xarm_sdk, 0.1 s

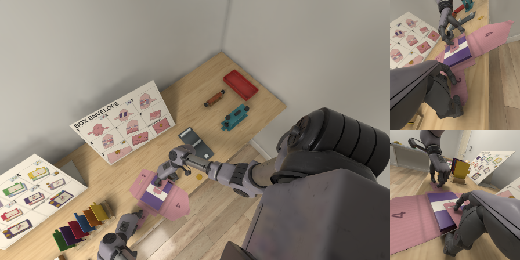R 363 -62 813, -16 37 -92, 71 69 16, 38, tips 16 10 115, 24 83 116, 5 43 74, -11 40 66, -27 38 59. L 391 161 800, 1 -2 -100, -30 95 -2, 14, tips 16 -26 108, 23 -67 110, 5 -43 74, -11 -40 66, -27 -38 59. Base. Camera 188 -50 1768, 18 -33 -93, -87 -49 0
right.set_servo_cartesian([362.8, -61.9, 813.2, 170.1, -21.7, 138.0])
right.set_gripper_position(334)
right.move_thumb(15.7, 10.4, 114.7)
right.move_index(24.1, 83.2, 116.0)
right.move_middle(5.0, 43.1, 73.9)
right.move_ring(-11.3, 39.9, 65.8)
right.move_little(-27.0, 37.5, 59.4)
left.set_servo_cartesian([390.6, 161.1, 799.6, -178.8, 0.0, -162.4])
left.set_gripper_position(125)
left.move_thumb(15.8, -26.2, 107.8)
left.move_index(22.7, -67.4, 110.0)
left.move_middle(5.0, -43.3, 73.8)
left.move_ring(-11.3, -40.1, 65.8)
left.move_little(-27.1, -37.8, 59.2)
base.move(0.0, 0.0, 0.0)

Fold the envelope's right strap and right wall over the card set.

right.set_servo_cartesian([361.3, -61.4, 810.8, 170.6, -21.7, 137.7])
right.move_thumb(16.0, 10.9, 114.7)
right.move_index(23.9, 83.6, 116.7)
right.move_middle(5.0, 43.4, 73.3)
right.move_ring(-11.5, 39.9, 65.9)
right.move_little(-27.2, 37.5, 59.2)
left.set_servo_cartesian([389.1, 164.0, 798.0, -178.9, 0.1, -162.4])
left.set_gripper_position(180)
left.move_thumb(14.8, -19.8, 109.6)
left.move_index(22.4, -67.8, 110.1)
left.move_middle(5.0, -43.3, 73.9)
left.move_ring(-11.4, -40.1, 65.9)
left.move_little(-27.1, -37.8, 59.3)
base.move(0.0, 0.2, 0.0)
